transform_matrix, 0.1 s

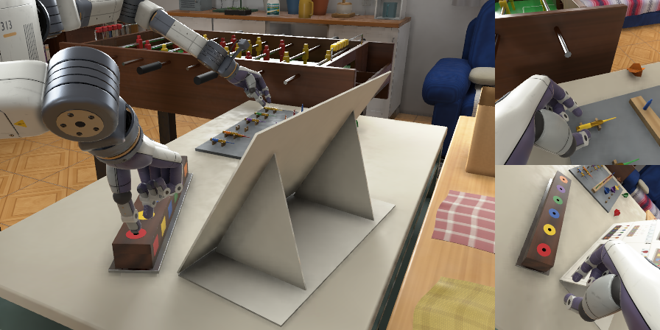R 479 -421 135, 1 0 -100, 25 97 0, 10, tips 15 29 124, 15 64 125, 6 43 74, -10 40 66, -22 39 60. L 632 485 44, 54 -24 -81, -41 -91 0, 11, tips 15 -29 124, 15 -65 126, 6 -43 74, -9 -40 66, -21 -39 59. Base. Camera 651 -969 448, -5 92 -40, 100 5 0
right matrix: -0.969 0.248 0.005 0.479 0.248 0.969 0.003 -0.421 -0.004 0.004 -1.000 0.135; gripper: 0.010; thumb: 0.015 0.029 0.124; index: 0.015 0.064 0.125; middle: 0.006 0.043 0.074; ring: -0.010 0.040 0.066; little: -0.022 0.039 0.060
left matrix: 0.735 -0.413 0.538 0.632 -0.336 -0.911 -0.241 0.485 0.589 -0.004 -0.808 0.044; gripper: 0.011; thumb: 0.015 -0.029 0.124; index: 0.015 -0.065 0.126; middle: 0.006 -0.043 0.074; ring: -0.009 -0.040 0.066; little: -0.021 -0.039 0.059
base: 0.000 0.000 0.000

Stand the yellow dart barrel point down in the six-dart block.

right gripper: 0.009; ring: -0.010 0.041 0.066; little: -0.021 0.039 0.060
left matrix: 0.735 -0.412 0.538 0.640 -0.335 -0.911 -0.240 0.482 0.589 -0.004 -0.808 0.032; thumb: 0.015 -0.028 0.124; index: 0.015 -0.067 0.126; little: -0.021 -0.039 0.058
